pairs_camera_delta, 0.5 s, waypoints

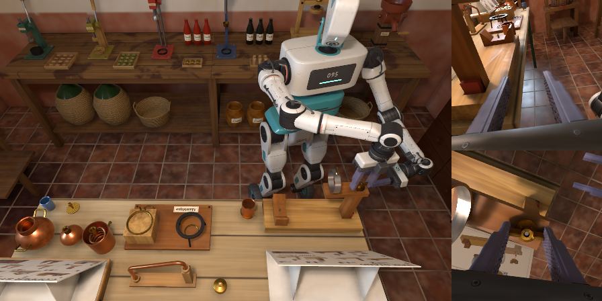R 499 126 1025, 1 67 74, 98 -15 12, 51. L 594 129 1224, -96 24 17, -6 -73 69, 52. Base. Camera 1113, -1 -67 -75

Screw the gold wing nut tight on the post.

R: position x=+0 y=+0 z=+0 rotation rx=+0.5 ry=+16.9 rz=+18.6 grip=-10 | base forward=+0 left=+0 turn_left=+0.0
